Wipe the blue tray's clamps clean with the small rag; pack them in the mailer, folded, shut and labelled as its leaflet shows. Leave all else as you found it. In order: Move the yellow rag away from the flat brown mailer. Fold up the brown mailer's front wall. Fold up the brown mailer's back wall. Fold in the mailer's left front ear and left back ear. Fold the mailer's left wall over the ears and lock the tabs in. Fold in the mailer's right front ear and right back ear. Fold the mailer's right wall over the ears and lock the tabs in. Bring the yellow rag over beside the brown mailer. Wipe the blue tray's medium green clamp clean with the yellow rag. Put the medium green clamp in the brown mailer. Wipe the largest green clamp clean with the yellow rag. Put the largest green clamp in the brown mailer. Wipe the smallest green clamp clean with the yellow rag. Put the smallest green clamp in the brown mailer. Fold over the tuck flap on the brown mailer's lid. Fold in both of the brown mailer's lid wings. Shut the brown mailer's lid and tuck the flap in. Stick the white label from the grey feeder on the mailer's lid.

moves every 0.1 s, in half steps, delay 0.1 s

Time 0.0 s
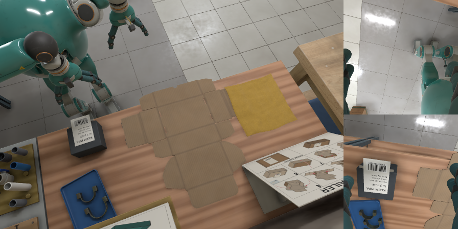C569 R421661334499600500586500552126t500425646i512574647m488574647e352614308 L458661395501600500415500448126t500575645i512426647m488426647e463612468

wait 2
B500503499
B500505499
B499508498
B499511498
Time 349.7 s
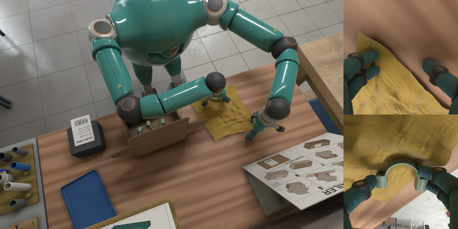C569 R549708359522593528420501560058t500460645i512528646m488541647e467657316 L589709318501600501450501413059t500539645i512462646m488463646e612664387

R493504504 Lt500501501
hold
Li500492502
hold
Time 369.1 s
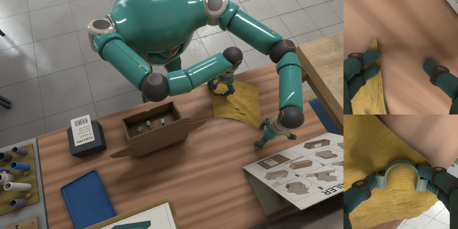C569 R555710365501600499420501560058t500460645i512529646m488541647e489646331 L598709311500600501451501413061t500539645i512462646m488461646e609663382

Lm500493502
Li500505501
hold
hold
Lm500494502
hold
hold
hold
hold
Lm500494502
hold
Li500504501
Lm500495502
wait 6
Lt500499500
hold
Li500503501
Lm500496503
hold
hold
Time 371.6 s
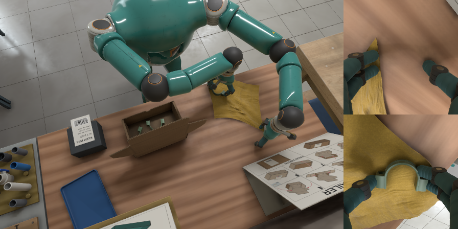C569 R555710365501600499420501560058t500460645i512529646m488541647e489646331 L598708311500600501451501413061t500539646i512462647m488461647e609663383

Lm500496502
hold
Li500503500
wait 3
Lt500500499m500497501
hold
Li500502500
hold
hold
Lt500500501i500502501
Lm500497502
hold
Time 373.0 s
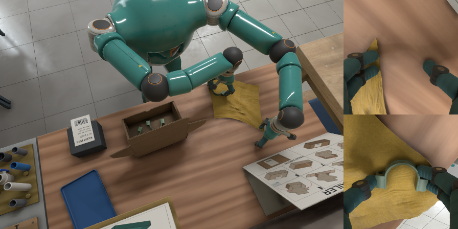C569 R555710365501600499420501560058t500460645i512529646m488541647e489646331 L598709311500600501451501413061t500539645i512462646m488461646e609663382

Lt500500501
hold
Lm500498502
hold
Li500502501
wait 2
R501502493
R505492482501496502500
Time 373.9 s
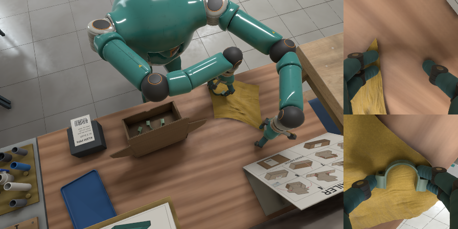C569 R555710365501600499420501560058t500460645i512529646m488541647e489646331 L598709311500600500451500413060t500539646i512462646m488461646e609663383

R507476472503478501500 L496534497i500502502m500498503
R512462465505458502500 L487534495
R516468459505436502500 L474534493i500502501m500499502
R517480452507422501500 L464534491t500501500
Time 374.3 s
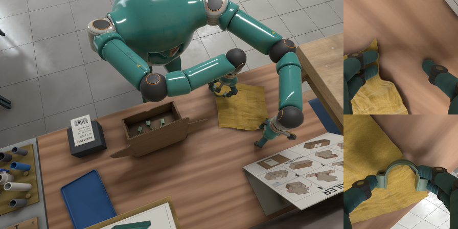C569 R556704361500600502411499546058t500460645i512529646m488542647e488644331 L597708310501600501451501413061t500538646i512461647m488460647e609663382

R516492450507418501500 L460534491m500503501
R516500450507422501500 L460534491i500505500m500505501
R516504455506424499500 L462534490t500503500m500507501
R514508460506426499500 L464534491i500506500m500508501
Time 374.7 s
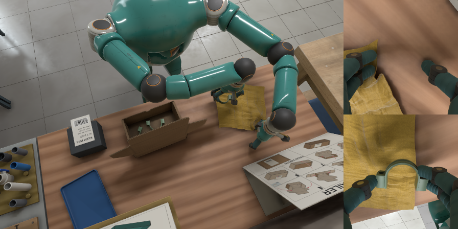C569 R559702350497600506401498488058t500460645i512529646m488542647e489646331 L591708309502600501450501413063t500537646i512459647m488456647e607663379

R512514465504432500500 L467534492i500506500m500509501
R510518471504444500500 L470532493t500503500i500507500m500510501
R505514482503466501500 L479532494m500511501
R503506492 L488532497t500503500m500511501
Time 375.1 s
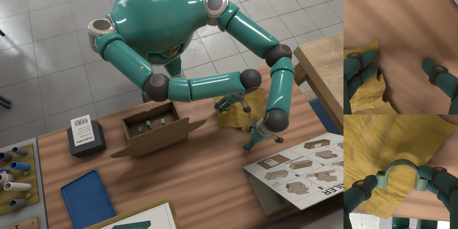C569 R562704343493599509420500440058t500460645i512529646m488542647e492650333 L585709307501600501450502413062t500539645i512461647m488458647e604664377

L492532497i500506500
Lm500511500
hold
R504504498 Li500505500m500511501
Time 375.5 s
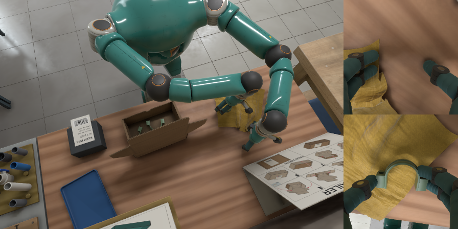C569 R562704343493599508421500438058t500460645i512529646m488542647e492650333 L584709307501600501450502413062t500540645i512462647m488460647e604664377

R516514501
R527524505499500498500 Li500504500m500509501
R521528503 Lt500501501
R507524501
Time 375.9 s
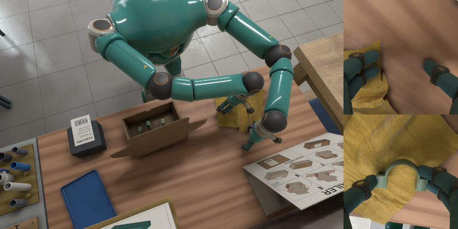C569 R565707343494599508421500438058t500460645i512529646m488542647e494651336 L584709307501600501450501413060t500540645i512464646m488462646e604664377

R491514513 Li500502501
R477508531
R468506544
R465506552 Li500501501
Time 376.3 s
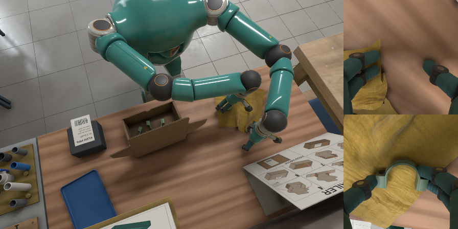C569 R563709348494600507421500438058t500460645i512529646m488542647e493652334 L584709307501600501450501413059t500539646i512464646m488462646e604664377

R463506556
R461506557 Li500500501
R463506556 Lm500508501
R465506551
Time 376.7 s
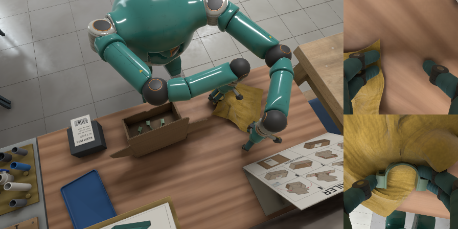C569 R555709360495600507421500438058t500460645i512529646m488542647e489652330 L584709307501600501450501413059t500539646i512464647m488462646e604664377

R478506533 Li500499501
hold
hold
R496506506 Lt500501500
